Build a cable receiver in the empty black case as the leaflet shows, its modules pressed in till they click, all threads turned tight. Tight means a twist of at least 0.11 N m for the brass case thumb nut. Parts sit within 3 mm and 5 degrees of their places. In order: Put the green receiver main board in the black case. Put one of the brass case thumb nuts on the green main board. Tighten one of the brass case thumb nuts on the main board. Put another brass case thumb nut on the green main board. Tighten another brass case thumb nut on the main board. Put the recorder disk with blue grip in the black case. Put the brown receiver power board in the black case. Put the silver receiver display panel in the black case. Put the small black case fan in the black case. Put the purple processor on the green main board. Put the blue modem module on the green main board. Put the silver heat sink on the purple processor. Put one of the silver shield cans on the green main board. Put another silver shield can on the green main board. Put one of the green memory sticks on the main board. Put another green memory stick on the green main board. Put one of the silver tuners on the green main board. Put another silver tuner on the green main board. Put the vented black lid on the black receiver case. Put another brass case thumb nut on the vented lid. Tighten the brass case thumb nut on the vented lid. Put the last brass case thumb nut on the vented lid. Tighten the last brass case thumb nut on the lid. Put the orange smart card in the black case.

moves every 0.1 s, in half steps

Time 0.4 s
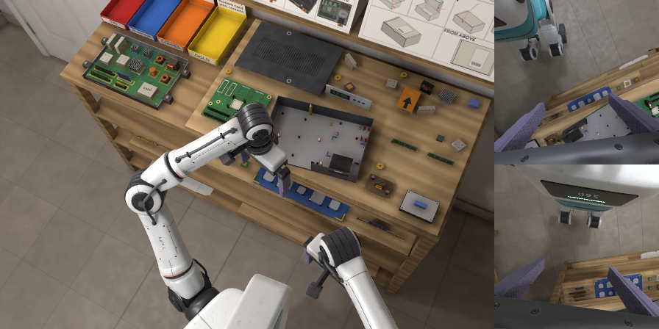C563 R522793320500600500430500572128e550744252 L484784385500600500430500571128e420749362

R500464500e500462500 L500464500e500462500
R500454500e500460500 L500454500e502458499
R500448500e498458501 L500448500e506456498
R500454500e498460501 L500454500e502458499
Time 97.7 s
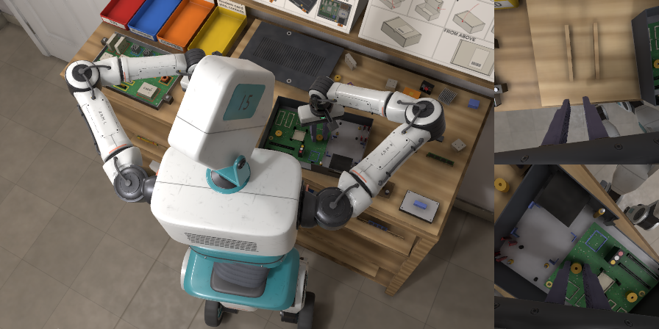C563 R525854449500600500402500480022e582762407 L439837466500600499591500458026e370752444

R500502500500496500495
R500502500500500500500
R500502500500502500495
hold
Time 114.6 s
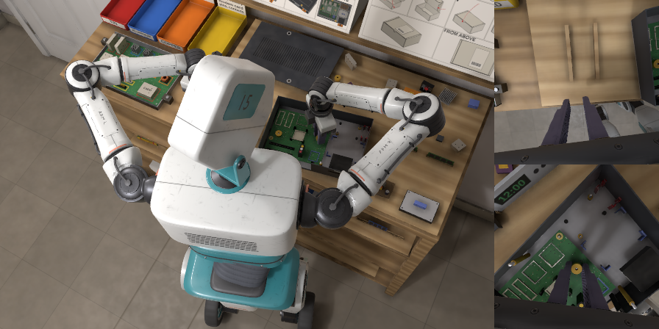C563 R525854449500600500525500403021e580758408 L439837466500600499591500458026e370752444

hold
hold
R498500501500502500500
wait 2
R498500501501528502500
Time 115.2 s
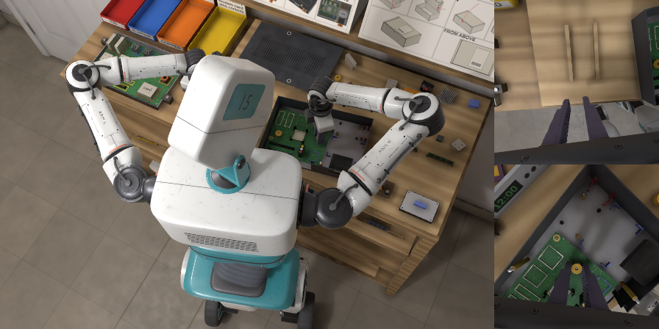C563 R525854449500600499521499402021e580758408 L439837466500600499591500458026e370752444

R498500501501550502500e499492498
R501500502500538500500
hold
hold
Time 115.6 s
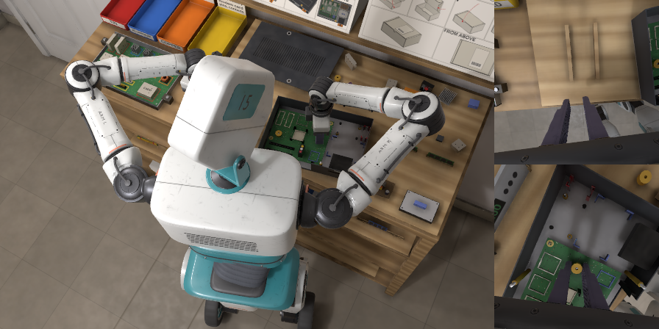C563 R525854449500600499497499400021e580757408 L439837466500600499591500458026e370752444

R498500501500500500510
R498500501500500500505
hold
hold
hold
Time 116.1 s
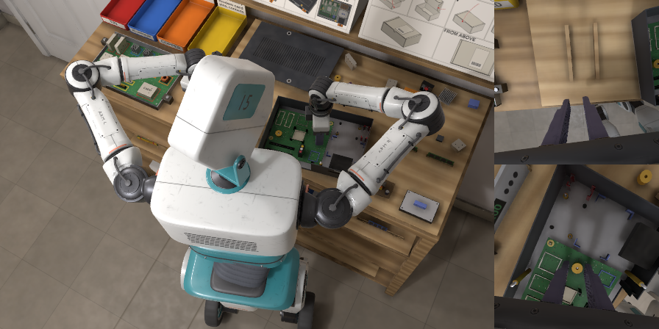C563 R524854449500600499497499400026e580757408 L439837466500600499591500458026e370752444

R502500499
R502498499
R500490500
R502480499
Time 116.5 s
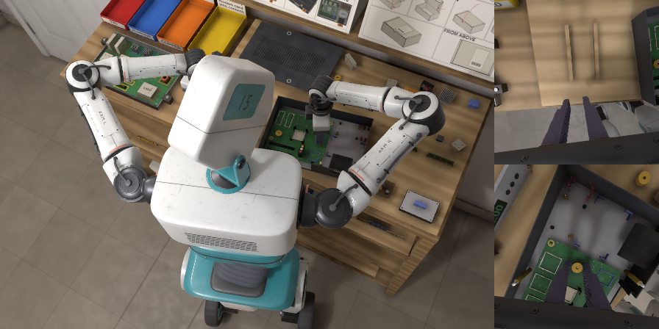C563 R525852449500600499497499400026e580756408 L439837466500600499591500458026e370752444

R513476488
R529476475500500500496
R547472459
R562468446
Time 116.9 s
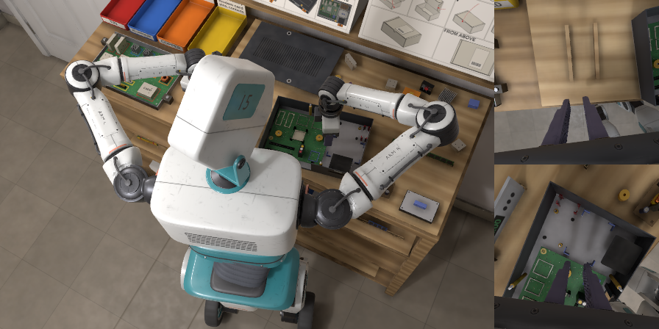C563 R533846442500600500497500400026e586754400 L439837466500600499591500458026e370752444

R567466440
R569466438
R571474437
R574486435
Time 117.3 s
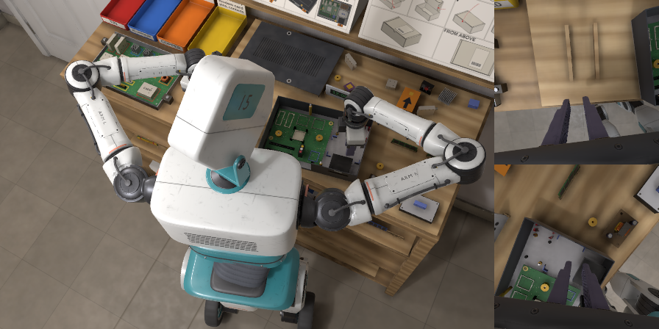C563 R548840429499600500497500400022e597758377 L439837466500600499591500458026e370752444

R576496434499506498500
R576502434499512498500
R576506434499518498500
R576506434499524498500
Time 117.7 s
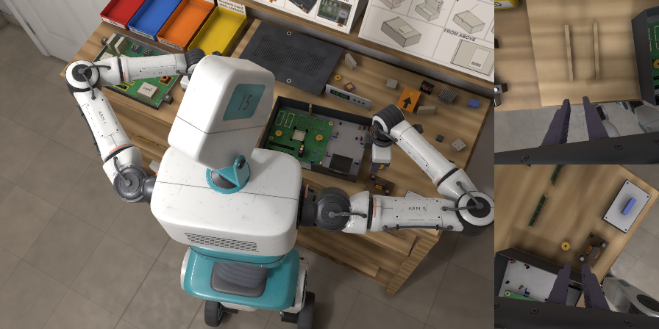C563 R564840414499600501486501401022e601771350 L439837466500600499591500458026e370752444

R577506435498526497500
R577508435496526498500
R576508434497526500500
R576508434499526498500
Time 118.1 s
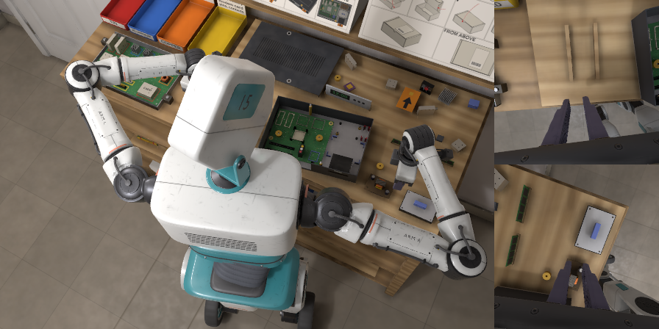C563 R581841399499600500467500406022e595786328 L439837466500600499591500458026e370752444

R576508434498526497500e462514426
R570510440498524497500e467498440
R551516458499516498500e476496460
R528522477499508498500e487498478
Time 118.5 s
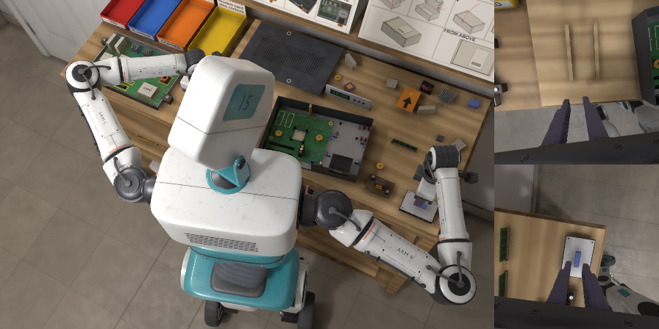C563 R594845388499600500453500412022e587788315 L439837466500600499591500458026e370752444

R511516492499504498500e495500493
hold
hold
hold
R502514499
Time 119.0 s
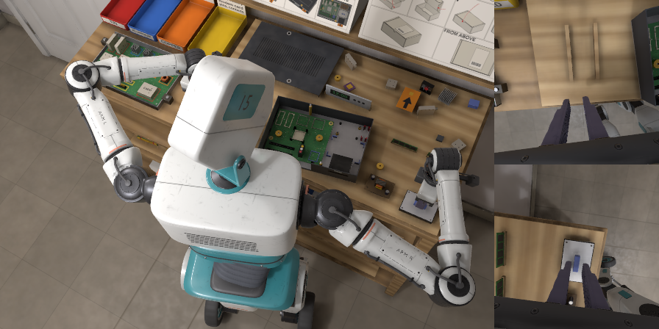C563 R594846388500600500452500412022e587788314 L439837466500600499591500458026e370752444

R503528500
R503532500
R500528500
R500516500
